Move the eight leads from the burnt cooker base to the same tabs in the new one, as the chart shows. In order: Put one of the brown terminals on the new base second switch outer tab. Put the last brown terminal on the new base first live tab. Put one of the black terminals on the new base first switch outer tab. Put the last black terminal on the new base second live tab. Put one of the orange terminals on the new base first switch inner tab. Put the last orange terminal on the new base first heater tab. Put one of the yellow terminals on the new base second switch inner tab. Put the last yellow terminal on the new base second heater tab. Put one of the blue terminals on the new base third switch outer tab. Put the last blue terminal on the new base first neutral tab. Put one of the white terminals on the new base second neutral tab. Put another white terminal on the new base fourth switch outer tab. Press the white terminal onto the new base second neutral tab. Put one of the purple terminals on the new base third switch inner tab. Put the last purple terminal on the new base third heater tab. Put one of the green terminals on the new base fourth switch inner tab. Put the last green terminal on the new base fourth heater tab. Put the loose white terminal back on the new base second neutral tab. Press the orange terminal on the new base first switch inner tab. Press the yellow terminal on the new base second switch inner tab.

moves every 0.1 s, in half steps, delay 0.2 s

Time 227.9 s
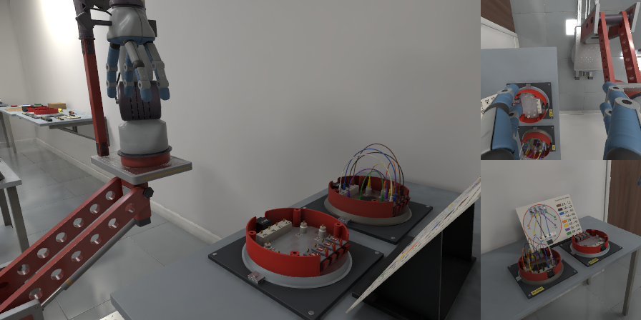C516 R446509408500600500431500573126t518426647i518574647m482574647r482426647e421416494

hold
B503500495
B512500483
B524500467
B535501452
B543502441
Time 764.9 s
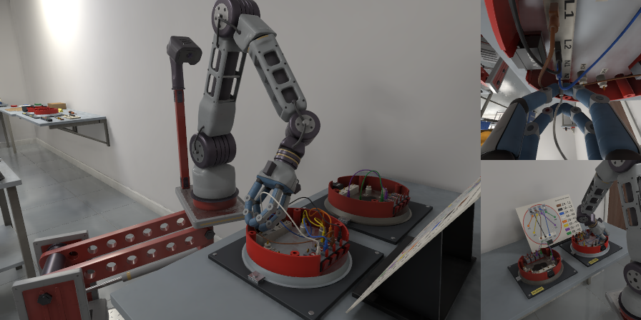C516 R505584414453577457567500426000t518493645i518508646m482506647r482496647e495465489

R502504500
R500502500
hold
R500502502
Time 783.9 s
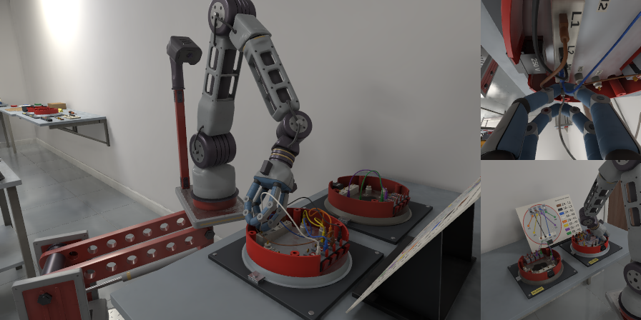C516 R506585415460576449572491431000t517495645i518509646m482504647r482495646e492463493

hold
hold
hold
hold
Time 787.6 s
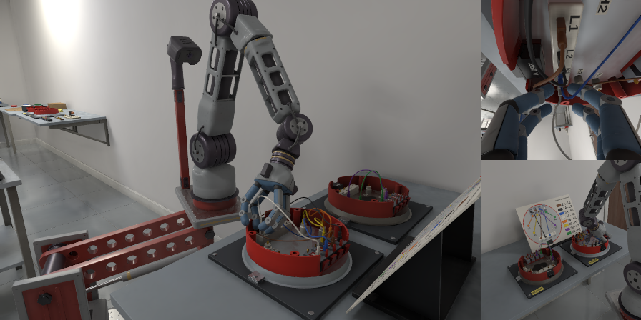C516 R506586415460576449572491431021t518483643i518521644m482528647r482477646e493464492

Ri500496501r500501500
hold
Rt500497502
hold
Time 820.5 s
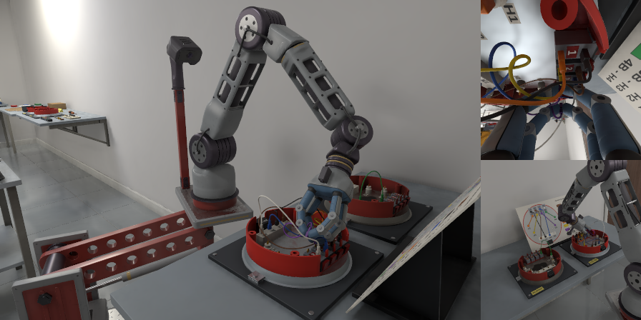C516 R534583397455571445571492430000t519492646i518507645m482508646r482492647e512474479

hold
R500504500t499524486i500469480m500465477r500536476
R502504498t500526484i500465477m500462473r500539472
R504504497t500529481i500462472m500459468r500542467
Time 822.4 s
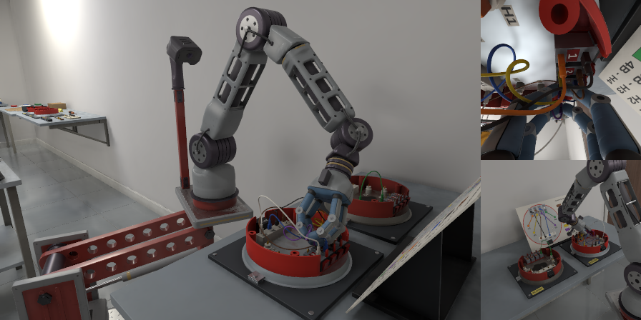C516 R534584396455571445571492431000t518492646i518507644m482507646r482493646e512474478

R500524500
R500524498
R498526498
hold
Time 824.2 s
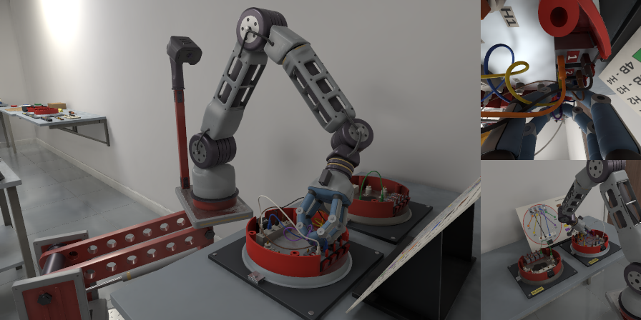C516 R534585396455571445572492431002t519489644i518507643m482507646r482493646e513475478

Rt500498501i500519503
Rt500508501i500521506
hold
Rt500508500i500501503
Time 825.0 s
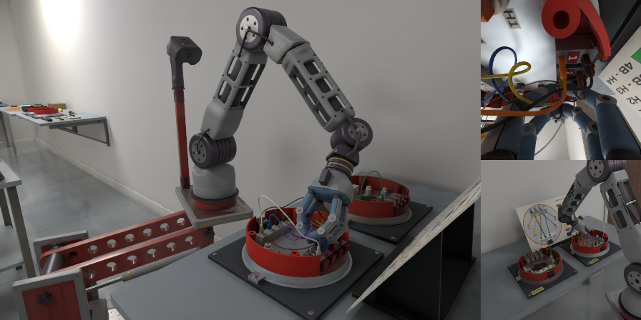C516 R534584397456571445572491431007t519487645i518510644m482507646r482493646e512474479

Ri500510503
R498500498i500515502
R500498498
R500494498
R501494496
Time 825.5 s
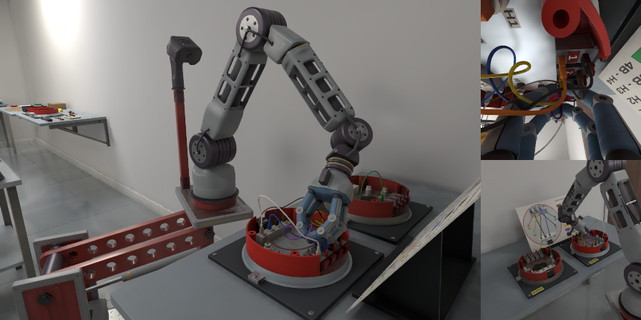C516 R534584397455571446572492431008t519487645i518511645m482507646r482493646e512474479

hold
hold
hold
Rt500505502i500489501
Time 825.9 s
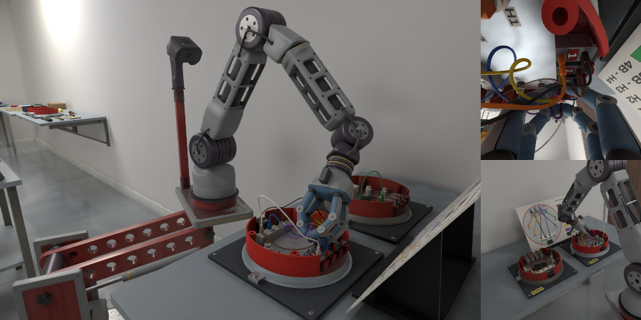C516 R534584397455571446572492431010t519487645i518514645m482507646r482493646e512474479

hold
Ri500489501
Rt500506500i500491500
Rt499509498
Rt499512496i500493498
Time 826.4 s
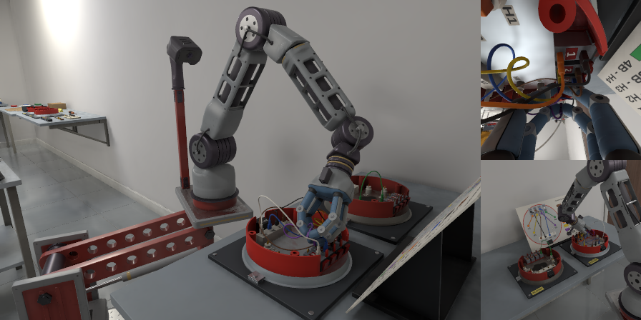C516 R534583396455571446571492431002t519489648i518507648m482507646r482493646e512474479

hold
hold
Rt501502497i500501497
Rt502502496i500505498
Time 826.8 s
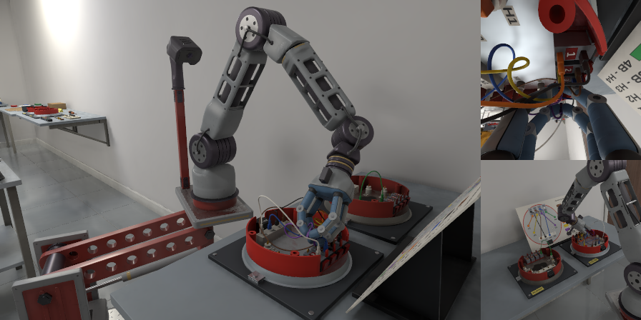C516 R534583397455571446571492430001t518491648i518508649m482507646r482493646e512474479

Rt502503495i500507498
Rt501505495i500504497
Rt499503499i500494498m500454461r500547460
Rt499517492i500473486m500472483r500529482
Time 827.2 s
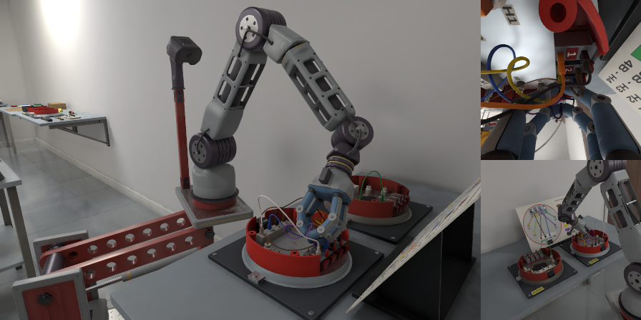C516 R534584396455571446571492431004t519490645i518510646m482507646r482493646e512474479

Rt499530482i500457470m500458467r500543466
Rt500534477i500455463m500454460r500547459
Rt500529482i500462473m500459469r500542468
Rt500526484i500467477m500462473r500538472
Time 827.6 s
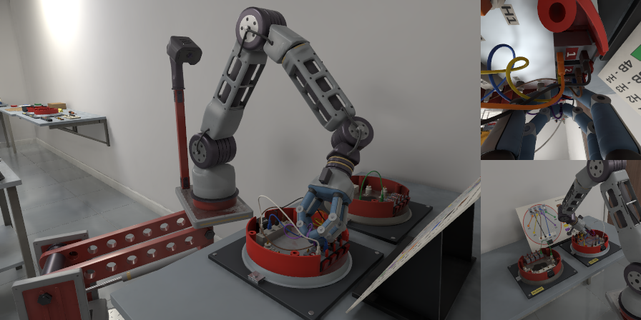C516 R534584396455571446571492431000t519491645i518506644m482507646r482493646e512474479

hold
hold
R502500498503500504500
R502502498507500507500
R504504497510500508500t500528483i500464475m500460471r500541470
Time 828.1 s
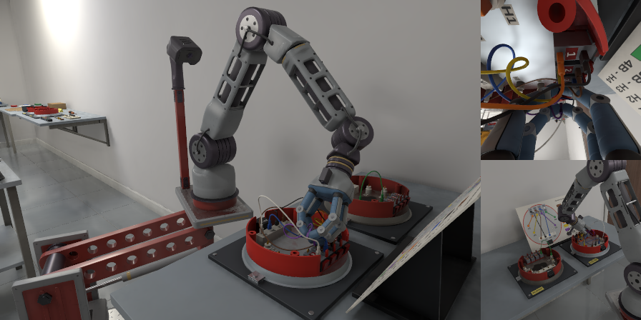C516 R534584396455571446571492431000t519491645i518506644m482507646r482492646e513475478

R503506495510500508500t500531479i500461469m500457465r500544464
R501506496507500505500t500534476i500457464m500454459r500547458
R500508498t500535475i500456462m500452457r500549456
R500510498
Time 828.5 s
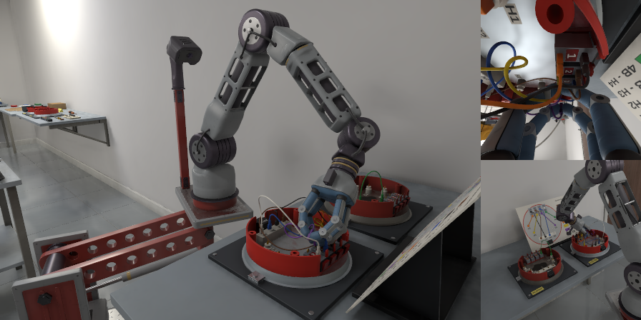C516 R534584396451571450572501430000t519491645i518505644m482507646r482493646e514476476

R500512498
hold
hold
R498514498498500498500
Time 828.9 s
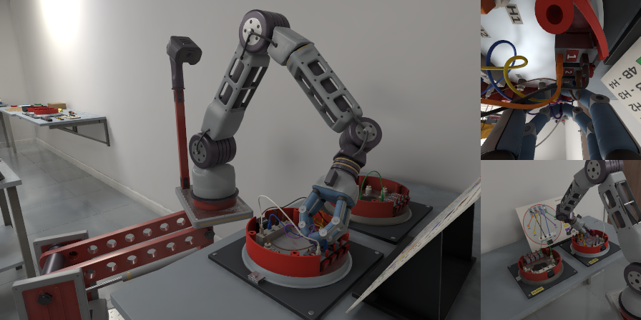C516 R534584396451572451572501430000t518491645i518505643m482507646r482493646e514476476

R496518499493500497500t500538471i500454457m500450451r500551450
R496520499491500495500t500539470i500454456m500449450r500551448
R494522501493502493500
R494524499
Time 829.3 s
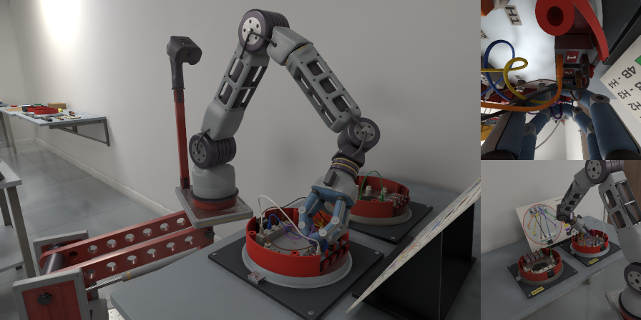C516 R534585396453571448572498431000t518491645i518505643m482507646r482493646e514476477

R495526497498500500500
hold
hold
R495518497t502538471i500454458m500450451r500551450
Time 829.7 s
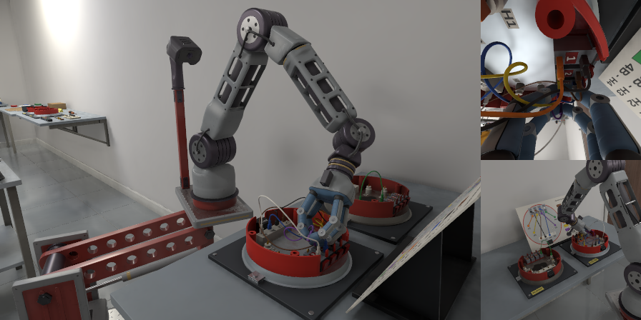C516 R534585396455571446572493431000t517491645i518505643m482507646r482493646e513475478

R496512499t502537472i500455460m500450453r500550452
R498506498t501536473i500456461m500451454r500550453
R498502498
R498502500t500536474i500456462m500452456r500549455
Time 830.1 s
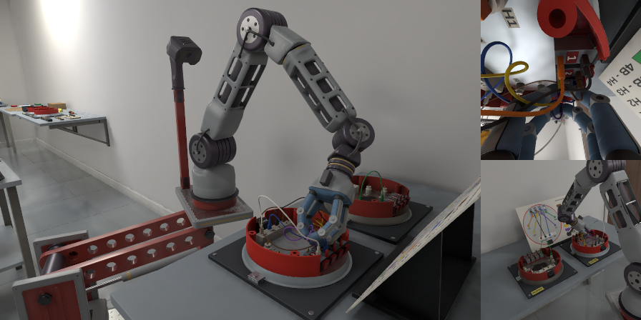C516 R534585396455572447572494431000t518491645i518505643m482507646r482493646e513475478

hold
hold
Rt500501497i500489494m500463474r500538473
Rt500487499i500513502m500466478r500534477
Rt500483499
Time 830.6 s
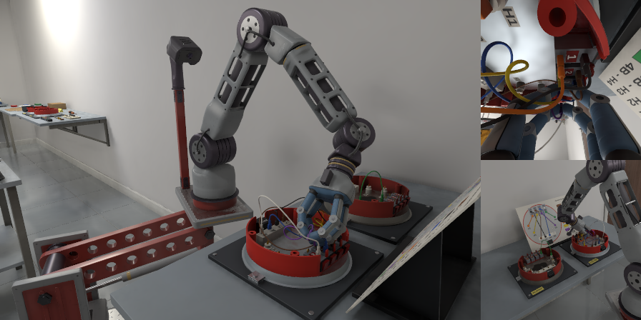C516 R534584396454571447572494430000t518491645i518506644m482507646r482493646e513475478

Rt500484500i500514502r500535477
R500502498t500499501i500517503
Rt500509501i500518505m500477488r500523488
hold
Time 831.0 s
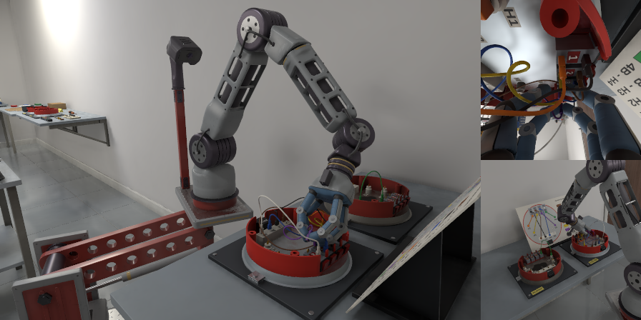C516 R534585397454571447572494431020t518474644i518510643m482508646r482493646e513475478

hold
hold
hold
R501498496498498498500
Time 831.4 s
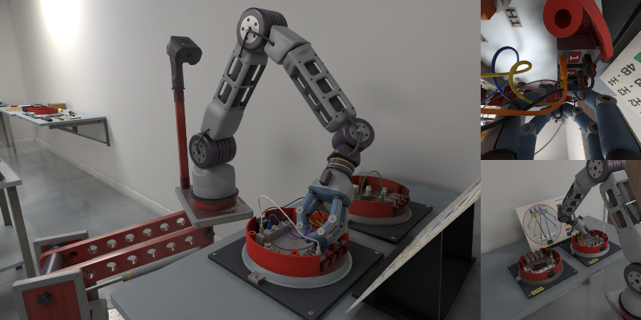C516 R534585397454571447572494431011t518484645i518511643m482508647r482492647e513475478

R502496498495494497500
R501494496495490497500
R501496496495490497500
R499496496497494496500
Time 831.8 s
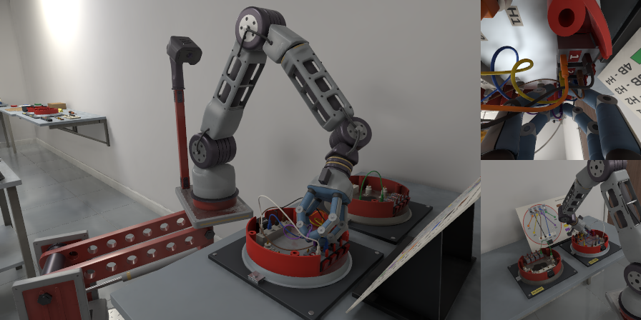C516 R534584397458571443575492434014t518485645i518514644m482508647r482492647e511473480

hold
hold
R501500496498500500500
hold
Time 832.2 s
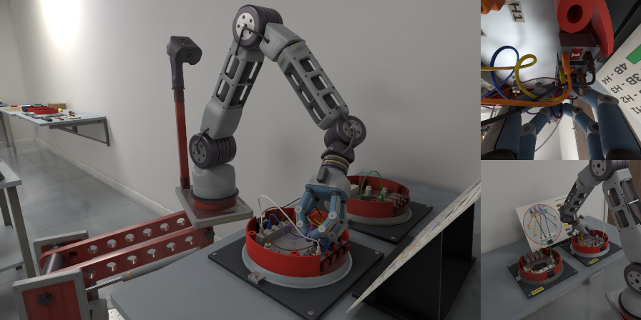C516 R534583397461571442577490437015t518485645i518516645m482508647r482492647e510473480

hold
Rt501506502i500491502
Rt501507501i500490501
Ri500492501
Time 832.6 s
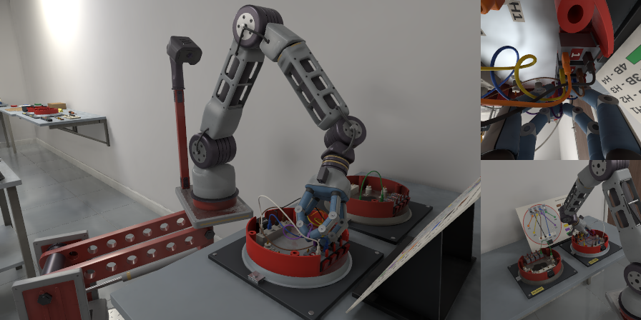C516 R534583396461571441577490437013t518486646i518515645m482508647r482492647e510473481

Rt500506500i500497501
Rt499509499i500496500
Rt499511499i500494500
Rt499512496i500493499
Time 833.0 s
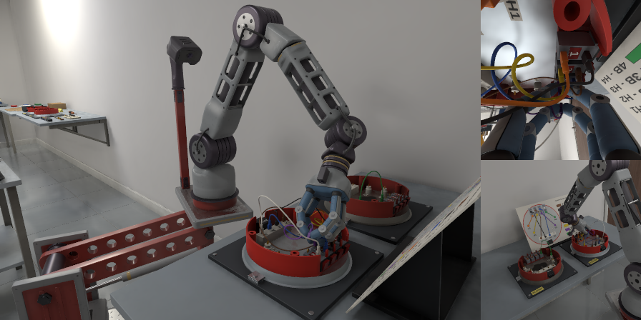C516 R534583396460571441577490437003t518490648i518509648m482508647r482492647e510473480

hold
Rt501501497i500492498
Rt502500495i500491498
Rt502501494i500491499
